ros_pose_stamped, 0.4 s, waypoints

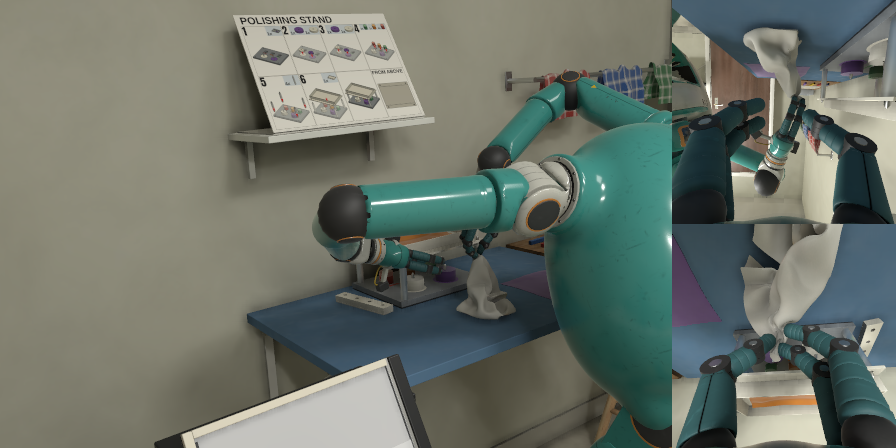R 431 22 133, 31 0 -95, 2 100 0, 3, tips 0 -18 144, 12 8 143, -12 -3 145. L 391 196 148, 1 -93 -36, 100 1 0, 41, tips 0 30 146, 12 -29 147, -12 -29 146. Base. Camera -725 1092 558, 84 -50 -21, -52 -85 -7
right_pose: {position: {x: 0.4306, y: 0.0224, z: 0.1326}, orientation: {x: 0.008, y: 0.988, z: 0.000, w: 0.157}}
right_gripper: {position: 0.0026}
right_thumb: {thumb_x: 0.0000, thumb_y: -0.0175, thumb_z: 0.1437}
right_index: {index_x: 0.0115, index_y: 0.0079, index_z: 0.1434}
right_middle: {middle_x: -0.0115, middle_y: -0.0035, middle_z: 0.1446}
left_pose: {position: {x: 0.3912, y: 0.1960, z: 0.1479}, orientation: {x: 0.581, y: 0.584, z: -0.399, w: 0.403}}
left_gripper: {position: 0.0412}
left_thumb: {thumb_x: 0.0000, thumb_y: 0.0295, thumb_z: 0.1458}
left_index: {index_x: 0.0115, index_y: -0.0286, index_z: 0.1466}
left_middle: {middle_x: -0.0115, middle_y: -0.0289, middle_z: 0.1465}
base: {forward: 0.0000, left: 0.0000, turn_left: 0.000}

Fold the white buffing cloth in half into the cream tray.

right_pose: {position: {x: 0.4154, y: 0.0232, z: 0.1768}, orientation: {x: -0.001, y: 0.976, z: 0.000, w: 0.217}}
right_gripper: {position: 0.0000}
right_thumb: {thumb_x: 0.0000, thumb_y: -0.0106, thumb_z: 0.1408}
right_index: {index_x: 0.0115, index_y: 0.0076, index_z: 0.1430}
right_middle: {middle_x: -0.0115, middle_y: -0.0092, middle_z: 0.1418}
left_pose: {position: {x: 0.3912, y: 0.1960, z: 0.1478}, orientation: {x: 0.581, y: 0.584, z: -0.399, w: 0.402}}
left_gripper: {position: 0.0416}
left_thumb: {thumb_x: 0.0000, thumb_y: 0.0297, thumb_z: 0.1458}
left_index: {index_x: 0.0115, index_y: -0.0290, index_z: 0.1465}
left_middle: {middle_x: -0.0115, middle_y: -0.0286, middle_z: 0.1464}
